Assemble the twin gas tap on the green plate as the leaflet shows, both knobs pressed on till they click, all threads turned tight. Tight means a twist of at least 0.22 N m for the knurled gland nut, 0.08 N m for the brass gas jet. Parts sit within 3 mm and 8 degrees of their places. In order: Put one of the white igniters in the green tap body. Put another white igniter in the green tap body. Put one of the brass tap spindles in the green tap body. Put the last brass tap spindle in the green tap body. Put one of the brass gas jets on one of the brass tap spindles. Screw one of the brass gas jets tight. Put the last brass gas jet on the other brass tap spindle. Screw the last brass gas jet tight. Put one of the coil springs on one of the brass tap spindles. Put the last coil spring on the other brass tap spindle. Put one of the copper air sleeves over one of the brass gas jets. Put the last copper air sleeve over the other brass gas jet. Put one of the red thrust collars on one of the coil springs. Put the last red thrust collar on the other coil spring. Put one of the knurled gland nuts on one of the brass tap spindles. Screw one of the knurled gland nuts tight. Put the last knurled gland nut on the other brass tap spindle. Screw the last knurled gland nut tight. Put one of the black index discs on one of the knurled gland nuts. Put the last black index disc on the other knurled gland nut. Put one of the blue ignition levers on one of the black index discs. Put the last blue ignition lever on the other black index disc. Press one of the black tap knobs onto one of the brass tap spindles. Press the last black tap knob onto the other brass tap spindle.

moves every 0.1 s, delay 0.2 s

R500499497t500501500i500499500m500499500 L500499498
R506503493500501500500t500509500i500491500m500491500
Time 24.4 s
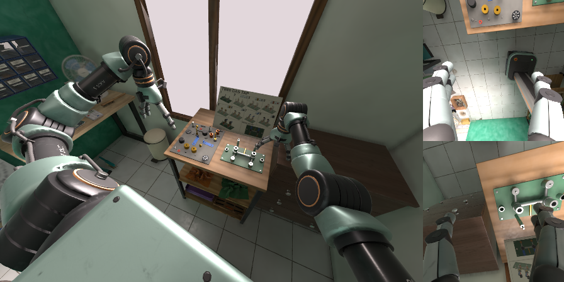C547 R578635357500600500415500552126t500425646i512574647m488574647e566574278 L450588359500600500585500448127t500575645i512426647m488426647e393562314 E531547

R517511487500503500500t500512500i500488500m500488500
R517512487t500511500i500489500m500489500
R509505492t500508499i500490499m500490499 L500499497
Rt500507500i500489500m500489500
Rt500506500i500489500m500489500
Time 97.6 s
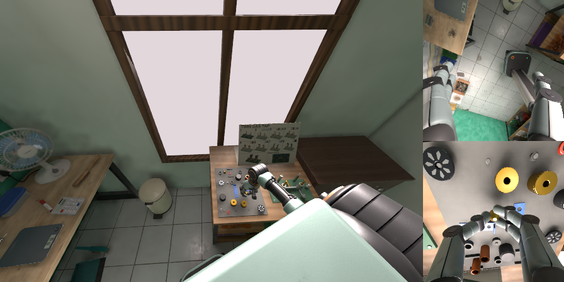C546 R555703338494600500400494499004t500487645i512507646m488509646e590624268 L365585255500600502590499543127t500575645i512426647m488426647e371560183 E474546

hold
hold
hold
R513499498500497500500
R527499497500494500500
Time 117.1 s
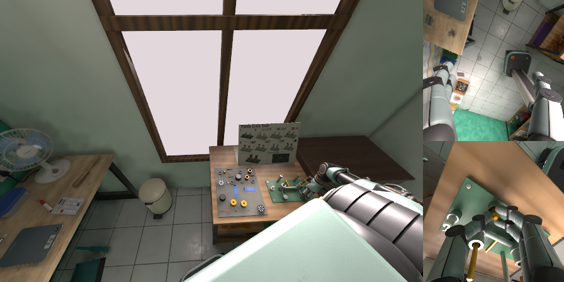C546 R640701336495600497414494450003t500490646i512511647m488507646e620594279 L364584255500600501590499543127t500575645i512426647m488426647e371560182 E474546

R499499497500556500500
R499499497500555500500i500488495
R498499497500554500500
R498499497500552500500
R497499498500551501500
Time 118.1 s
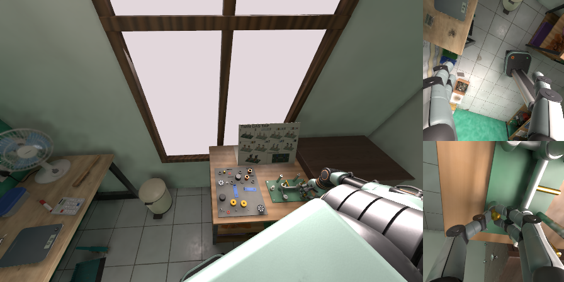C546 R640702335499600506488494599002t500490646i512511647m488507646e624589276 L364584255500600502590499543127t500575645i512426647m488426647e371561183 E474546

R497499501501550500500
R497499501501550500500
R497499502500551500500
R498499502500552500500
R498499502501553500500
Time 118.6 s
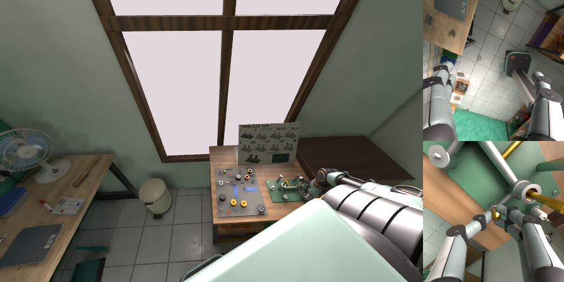C546 R639702335504600504573494568002t500490646i512511647m488508646e624589276 L364584255500600502590499543127t500575645i512426647m488426647e371561183 E474546

R499499503500554500500
R500499503500556500500
R500499503500556500500
R501499502500555500500
R501499502500556499500
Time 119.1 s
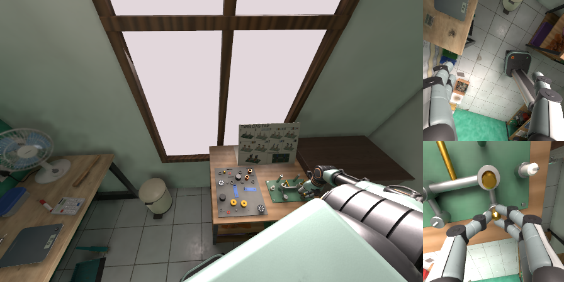C546 R639702336505600498596494473002t500490646i512511647m488508646e622592277 L364585255500600502590499543127t500575645i512426647m488426647e371561183 E474546

R501499501500550499500
R501499501501541500500
R501499500500526500500t500513493i500486494
R501499499500511500500
hold
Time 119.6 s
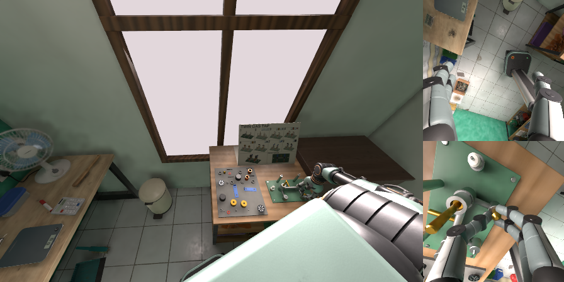C546 R639702336503600494546494411002t500491646i512512647m488508646e620595279 L364584255500600502590499543127t500575645i512426647m488426647e371560183 E474546

hold
Rt500509496i500490496m500496498
R501499499500498500500t500503499i500497499m500499500
R501499499500495500500t500499500i500501500m500501500
R501499499500490500500t500498500i500502500m500502500
R501499499500475500500t500497500i500503500m500504500
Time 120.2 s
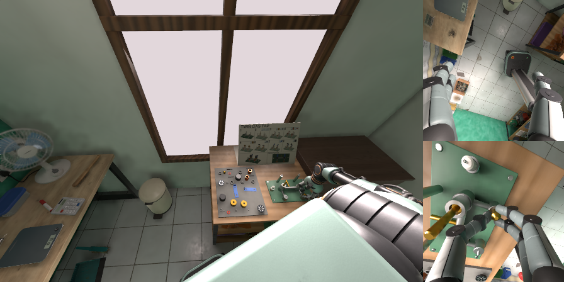C546 R639702336503600494545494411003t500490646i512512647m488508646e620595279 L365584255500600502590499543127t500575645i512426647m488426647e371560183 E474546

R500499499500460500500t500496500i500504500m500506500
R500499499501451500500t500493499i500507499m500510500
R501499498501445500500m500511501
R500499498500443500500i500502499m500509500
R500500497500445500500t500499500i500499500m500503500
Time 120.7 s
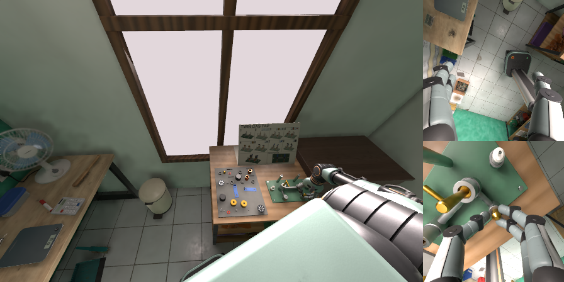C546 R639701336506600498590494458016t500484646i512518647m488515646e622592277 L365585255500600502590499543127t500575645i512426647m488426647e371560183 E474546

R500499497500444500500m500499500
R500499497500446500500i500498500
R501499498500446500500m500498500
R502499498500449500500
R502499498500449500500
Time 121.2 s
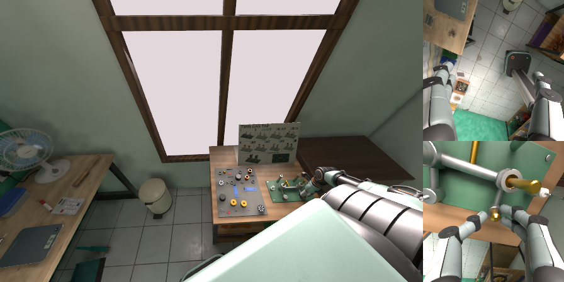C546 R639702335505600504582494556020t500481645i512518647m488519646e624590275 L364585255500600502590499543127t500575645i512426647m488426647e371561183 E474546

R501500498500450500500
R501500498500452500500
R502499499500453500500
R502499499500451500500
R502499499500451500500
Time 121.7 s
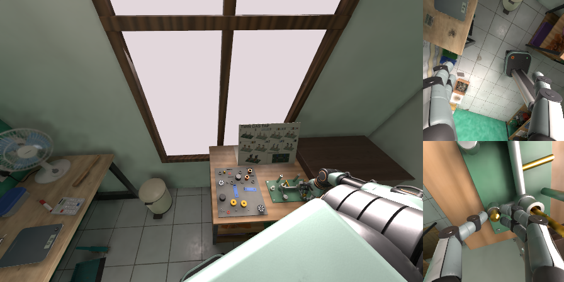C546 R640702335501600506512494599019t500481645i512518646m488518646e624589275 L364585255500600502590499543127t500575645i512426647m488426647e371561183 E474546

R501499500500452500500
R501499501500450500500
R501500500500449500500t500501500i500499500m500499500
R501499500500455500500t500504500i500495500m500496500
R501499500500462500500
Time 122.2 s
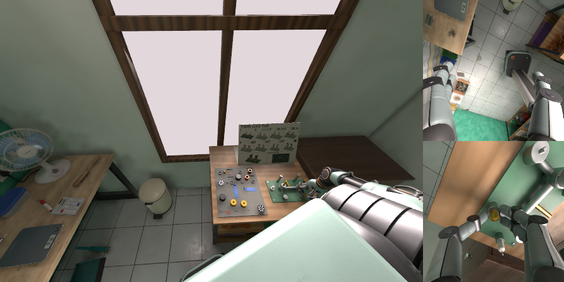C546 R640702335495600504422494562019t500481645i512518646m488518646e623591277 L364585255500600502590499543127t500575645i512426647m488426647e371561183 E474546

R501499500500476500500t500504500i500495500m500496500
Rt500504500i500495500m500496500
R500499499500499499500t500504500i500495500m500496500
R500499499500502499500t500499500i500500499m500496500
R500499499500503500500t500499500i500501499m500495500
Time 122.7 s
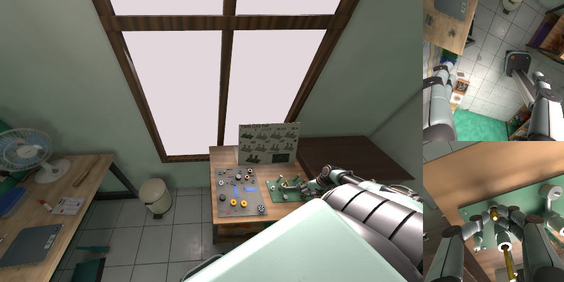C546 R641702335494600501402494520010t500486645i512512647m488513646e622592278 L364585255500600502590499543127t500575645i512426647m488426647e371561183 E474546

R500500499500505501500m500495500
R500500499500518500500m500495500
R500499498500535500500m500495500
R500499497500546500500t500504499i500498500m500498499
R500499497500549500500t500508497i500495498m500496497
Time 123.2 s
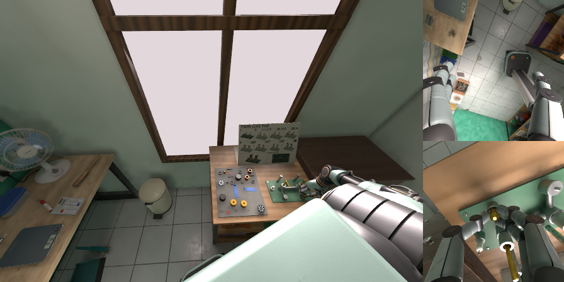C546 R640702335495600502409494540008t500485646i512513646m488508647e622592277 L364585255500600501590499543127t500575645i512426647m488426647e371560183 E474546

R500500497500551500500t500512495i500493497m500492495
R499499498500550500500t500512495i500492497m500489495
R498499498500549500500m500489495
R497499499500548500500i500492497m500490496
R497498499501550500500m500492497
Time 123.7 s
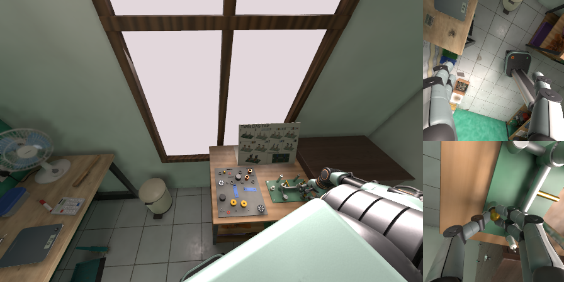C546 R640702335499600505477495597003t500489645i512511645m488507646e624590275 L364584255500600501590499543127t500575645i512426647m488426647e371560183 E474546

R497498500501550500500
R497498500500551500500
R497498501500551500500
R498499501500552500500
R498499501501555500500
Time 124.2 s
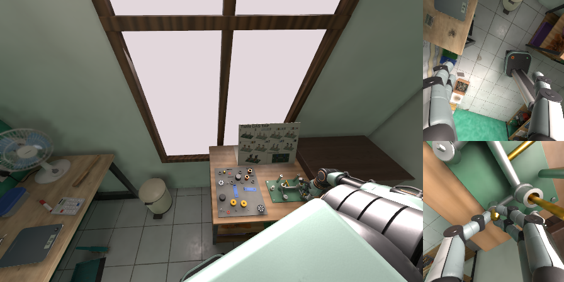C546 R639702335504600504565494576003t500489645i512511645m488506646e624590275 L364584255500600502590499543127t500575645i512426647m488426647e371560183 E474546

R498498502501555500500
R499498502500555500500
R500499502500556500500t500510496i500491497
R500499502501555500500
R500499502501557500500
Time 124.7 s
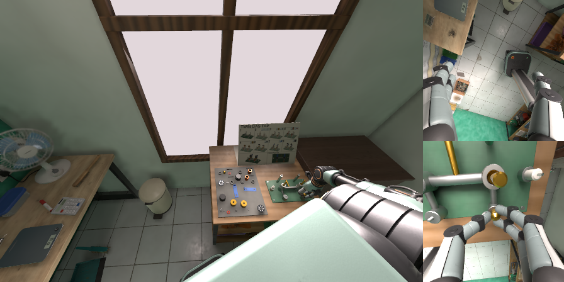C546 R639702335506600499599494484002t500489645i512511645m488506646e621593277 L364584255500600502590499543127t500575645i512426647m488426647e371561183 E474546

R501499502500552500500
R501499501500541500500
R501499501500527500500i500490496
R501499500500511500500
Rt500509496
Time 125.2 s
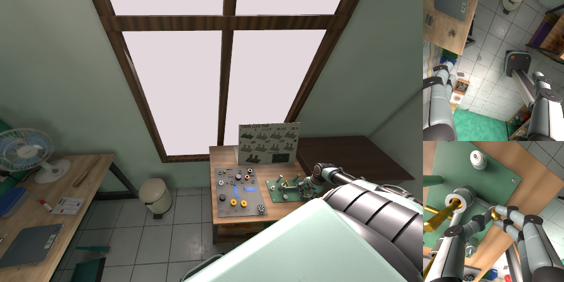C546 R639702336503600494549494413002t500489645i512511646m488506646e620595279 L364585255500600502590499543127t500575645i512426647m488426647e371561183 E474546

Rt500510496
Rt500509496i500491496m500493497
Rt500504499i500496499m500497499
R501499500501499500500t500499500i500501500m500501500
R501499500501497500500t500498500i500502500m500502500
R501499500500496500500t500497500i500503500m500503500
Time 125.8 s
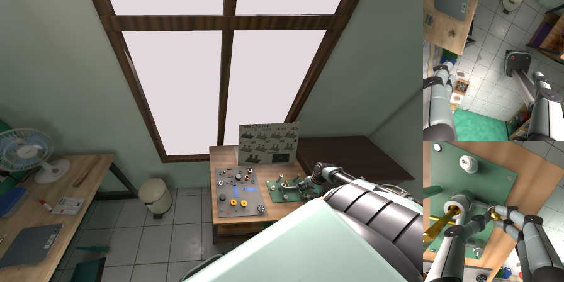C546 R639702336503600495544494411003t500489645i512512646m488506646e620595279 L364585255500600502590499543127t500575645i512426647m488426647e371561183 E474546

R501499500500485500500t500496500i500503500m500503500
R500499499500468500500t500496500i500505500m500509500
R501499498500454500500t500496500i500505500m500511500
R501499498500447500500i500505500m500511500
R501499498500451500500i500502500m500509500
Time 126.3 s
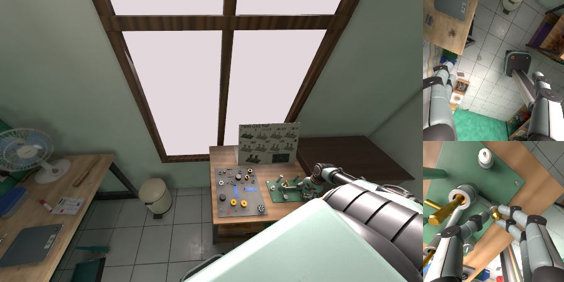C546 R639702336504600496578494438015t500483645i512518646m488514646e621594278 L365585255500600502590499543127t500575645i512426647m488426647e371560183 E474546

R500499497500460500500t500499500i500499500m500501500
R500499497500475500500
R500499498500489500500i500498500m500497500
hold
hold
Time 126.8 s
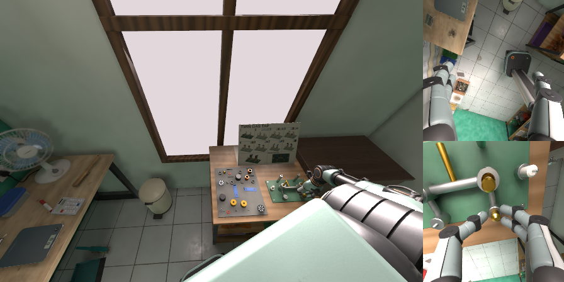C546 R639702336506600499600494494020t500482645i512519646m488519646e622592277 L364585255500600501590499543127t500575645i512426647m488426647e371561183 E474546

R500500498501501500500t500504500i500496500m500497500
Rm500496500
R501499498500501500500t500504500i500496500
Rt500504500i500496500m500496500
Rt500504500i500496500m500496500
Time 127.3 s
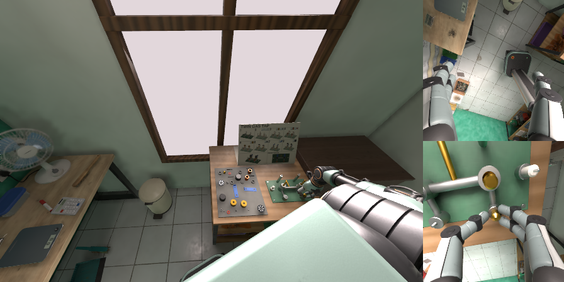C546 R639702335506600500600494494012t500485645i512515646m488515646e622592276 L364585255500600502590499543127t500575645i512426647m488426647e371561183 E474546

Rt500504500i500495500
Rt500499500i500501500m500496500
Ri500501500m500496501
R500500499500502500500t500506498i500495498m500497499
R500500500500509500500t500515494i500488496m500492496
R499500500500518500500t500520490i500484493m500487493
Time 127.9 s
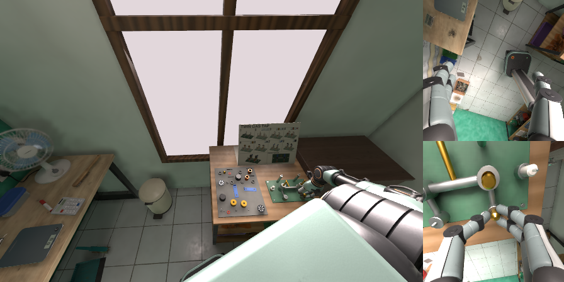C546 R639702335506600500600494494009t500486646i512513647m488511647e623592276 L364585255500600502590499543127t500575645i512426647m488426647e371561183 E474546

R500499500500523500500t500517491i500486494m500489494
R501499500500525500500t500517491i500486494m500489495
R501498500500526500500t500517491i500486494
R501498500501526500500t500518491m500489495
R501498500501526500500i500485494
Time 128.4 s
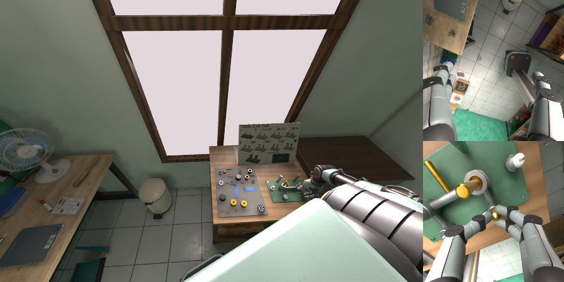C546 R639702336505600497590494457002t500490644i512511646m488509645e621593277 L364585255500600501590499543127t500575645i512426647m488426647e371560182 E474546

R501498500500525500500
R501498500500522500500t500519490i500484493m500488495
R501498499500516500500
R500498499500509500500t500520489m500487494
Rt500521488i500483492
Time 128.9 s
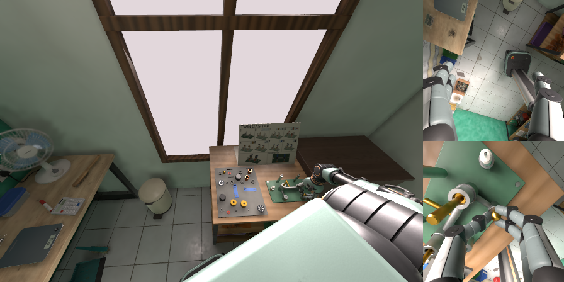C546 R639702336504600496565494424002t500490644i512511646m488509645e620594278 L364584255500600502590499543127t500575645i512426647m488426647e371560182 E474546

Rt500522488i500482492m500486493
hold
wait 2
R501492499t500512494i500490496m500493497
R501487499t500499500i500499500m500499500
R501484499t500499500i500501500m500502500
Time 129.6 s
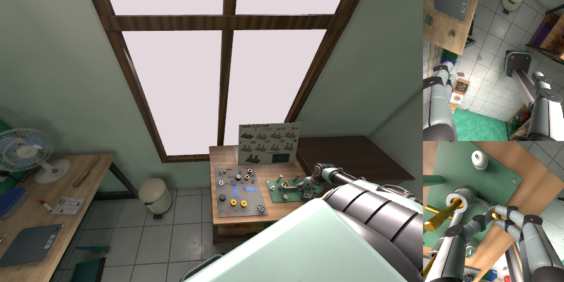C546 R639702336504600496559494419001t500491644i512511646m488508645e621594278 L364584255500600501590499543127t500575645i512426647m488426647e371560182 E474546

R500481499t500498499i500502499m500502499
R499487499t500498499i500504499m500503499
R499494499t500495500m500506500
R500498500t500495500i500504500m500506501
Rt500496501
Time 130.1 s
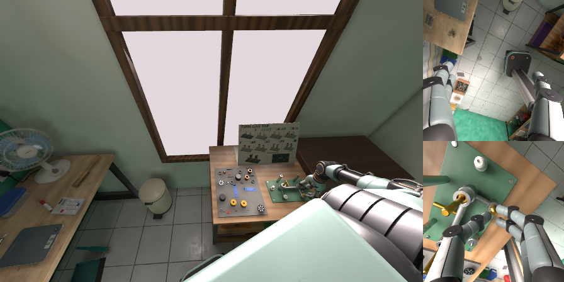C546 R639696336504600496559494419007t500488644i512513646m488510645e624587279 L365585255500600502590499543127t500575645i512426647m488426647e371560183 E474546

Rt500497501i500502501m500503501
Rm500502501
R500499498500496500500
R500500498500475500500
R499502498500454500500
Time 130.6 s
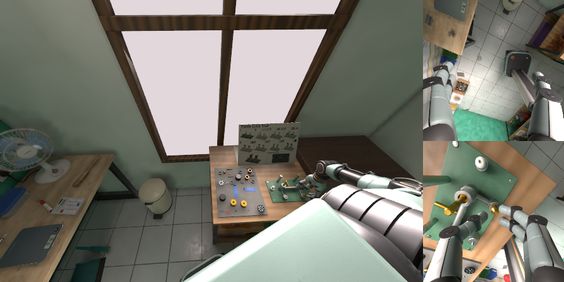C546 R639696336504600495559494419018t500482645i512517647m488516646e624587279 L364584255500600501590499543127t500575645i512426647m488426647e371560182 E474546

R500503498500445500500
R500504497500445500500
R500507498500466500500
R500509498
R500509499
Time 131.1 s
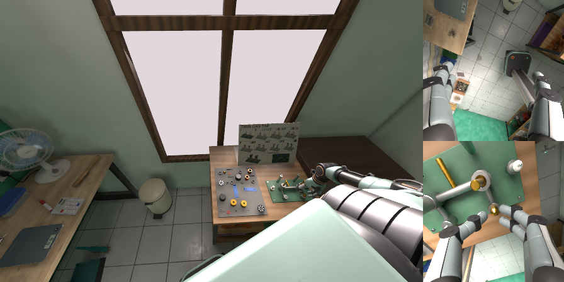C546 R639698335506600499599494490018t500482646i512518647m488517647e624588277 L364585255500600501590499543127t500575645i512426647m488426647e371561183 E474546

R500506499500500500500
R500503499
hold
hold
hold
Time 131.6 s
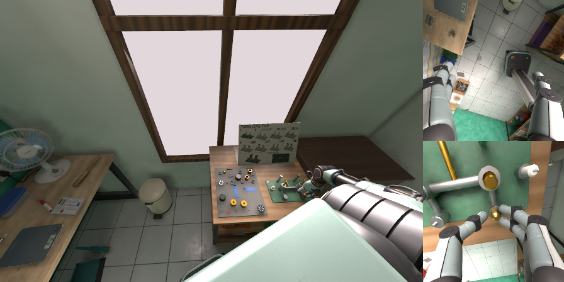C546 R639702335506600499600494494018t500482646i512518647m488517647e622592276 L364585255500600502590499543127t500575645i512426647m488426647e371561183 E474546

Rt500505500i500495500m500495500
R501499498
Rt500505500i500494500m500495500
Rt500505500i500494500m500495500
Rt500505500i500497500m500495500
Rt500501500i500500499m500495500
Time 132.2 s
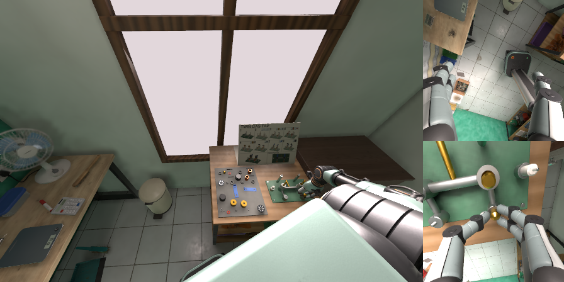C546 R639702335506600499600494494008t500487646i512513647m488512647e622592276 L364585255500600502590499543127t500575645i512426647m488426647e371561183 E474546

R500499499t500503498i500496498m500498499
Rt500508496i500492497m500495497
R500499499500501500500t500514493i500487495m500491495
R500499500501508500500t500521489i500482492m500485493
R500498500501515500500t500526485i500478489m500482491
R500498500500518500500m500484492
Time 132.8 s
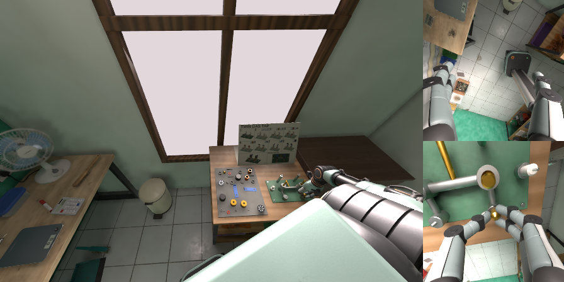C546 R639702335506600499600494492003t500489645i512511647m488508645e622592276 L364584255500600501590499543127t500575645i512426647m488426647e371560182 E474546

R501498500500520500500m500486493
R501497500500521500500
R501497500500521500500
R501498500500520500500i500479490m500484492
R501498500500520500500
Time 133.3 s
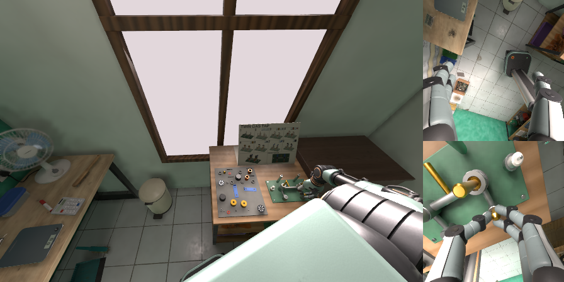C546 R639702335505600498592494461001t500490644i512510646m488506645e622593277 L364584255500600501590499543127t500575645i512426647m488426647e371560182 E474546

R501497499500517500500
R501497499500513500500
R501498499500508499500
hold
hold
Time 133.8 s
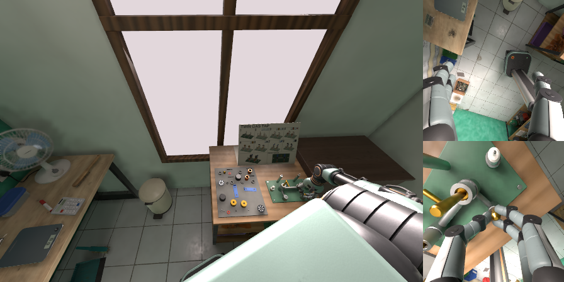C546 R639702336504600496575494434000t500490644i512510646m488505645e621594277 L364584255500600501590499543127t500575645i512426647m488426647e371560182 E474546

hold
R501492499m500486492
R501486499t500517491i500486493m500492495
R501483499t500503498i500497498m500504500
R501480499500500500500t500493501i500506500m500512502
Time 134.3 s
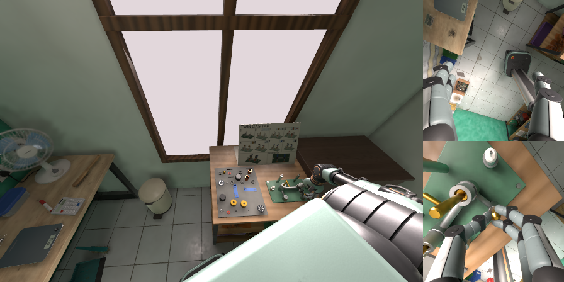C546 R639702335505600496573494431000t500490644i512511647m488504645e621593277 L364584255500600501590499543127t500575645i512426647m488426647e371560182 E474546

R501480499t500491501i500506499m500513502
R500489498m500512501
R500498499m500505501
Rt500499500i500501500
hold
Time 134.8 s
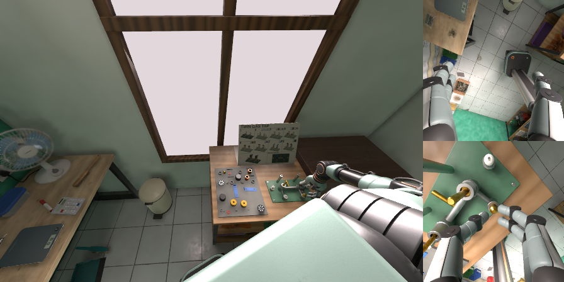C546 R640695336505600496572494431016t500483645i512516646m488516646e625586279 L365585255500600502590499543127t500575645i512426647m488426647e371560183 E474546

hold
R495493499500498500500t500499500
R487488499500494500500i500501500
R470489500500487500500
R455494501500481500500
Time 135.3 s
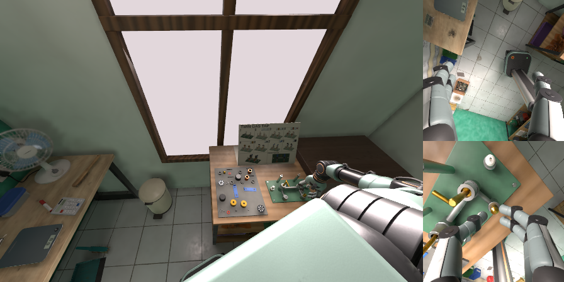C546 R638695336505600496573494432019t500481646i512518646m488518647e625584279 L364584255500600501590499543127t500575645i512426647m488426647e371560182 E474546

R444497502500476500500
R439500502500473500500
R439502504500472501500
R438502506500471501500
R439503509500470500500
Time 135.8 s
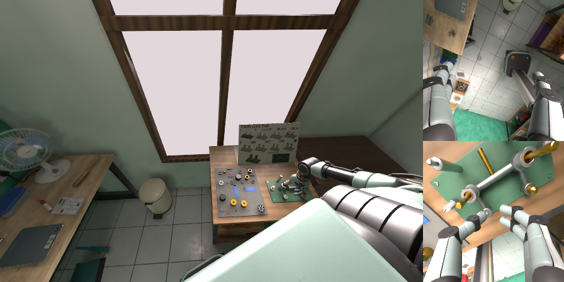C546 R611692337506600498595493469021t500480646i512518646m488518647e624588277 L364585255500600501590499543127t500575645i512426647m488426647e371560182 E474546

R440504512500470500500
R441505515500470500500
R440506518500469501500
R443505520500470500500
R444505523501471500500
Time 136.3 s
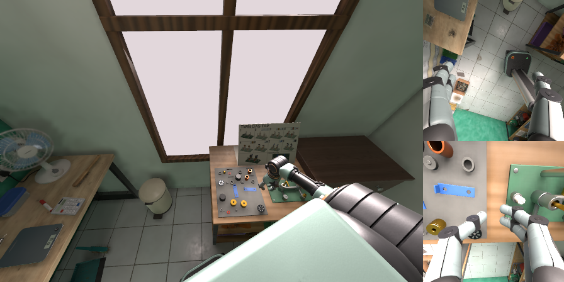C546 R577695344506600501597494525021t500480646i512518646m488518647e601616274 L364585255500600501590499543127t500575645i512426647m488426647e371561183 E474546

R447505526500472500500
R447505529500473500500
R449504532500475500500
R452504535501477500500
R458502535501480500500
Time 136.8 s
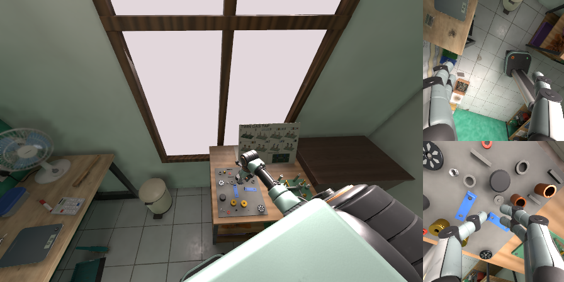C546 R550698357505600504573494568021t500480646i512518646m488518647e575627282 L365585255500600502590499543127t500575645i512426647m488426647e371560183 E474546

R462501533500484501500
R473500525500489501500
R484499517501494500500
R493499508501497500500
hold
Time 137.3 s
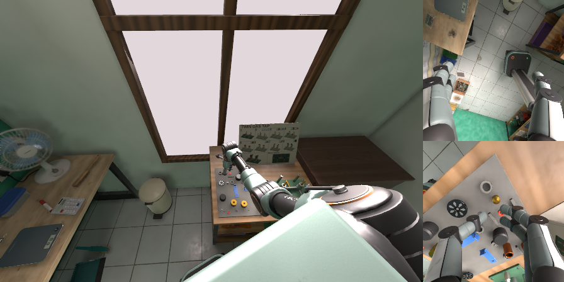C546 R527700376503600504545495589021t500480646i512518646m488518647e550621300 L365585255500600501590499543127t500575645i512426647m488426647e372560182 E474546

hold
hold
hold
R501499500
R502499501
